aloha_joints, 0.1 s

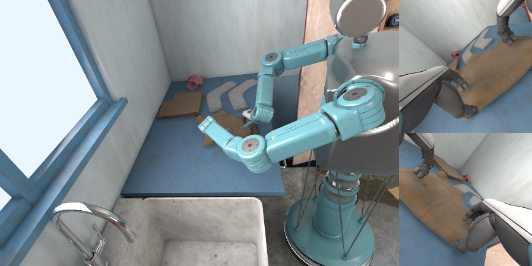R joints 86 -4 -110 89 56 -115 150, 445 -38 901, 13 -18 -98, 56 -80 22, 51, tips 15 14 124, 21 80 125, 4 80 125. L joints 72 27 -78 69 94 -37 -34, 599 58 901, 11 -19 -98, -47 85 -22, 49, tips 15 -15 125, 21 -79 125, 4 -80 126. Torso joints 327. Base. Camera 192 878 1634, 40 -69 -61, -91 -38 -17
[1.248, 0.473, -1.356, 1.213, 1.645, -0.654, -0.586, 0.51, 0.015, -0.015, 0.125, 0.021, -0.079, 0.125, 0.004, -0.080, 0.126, 1.504, -0.070, -1.916, 1.557, 0.976, -2.008, 2.621, 0.54, 0.015, 0.014, 0.124, 0.021, 0.080, 0.125, 0.004, 0.080, 0.125, 0.327, 0.000, 0.000, 0.000]

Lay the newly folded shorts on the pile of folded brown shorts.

[1.236, 0.464, -1.357, 1.192, 1.650, -0.651, -0.604, 0.52, 0.015, -0.015, 0.125, 0.021, -0.079, 0.126, 0.004, -0.080, 0.126, 1.468, -0.059, -1.901, 1.550, 0.941, -2.011, 2.613, 0.54, 0.015, 0.013, 0.124, 0.021, 0.080, 0.125, 0.004, 0.080, 0.125, 0.326, 0.000, 0.000, 0.000]
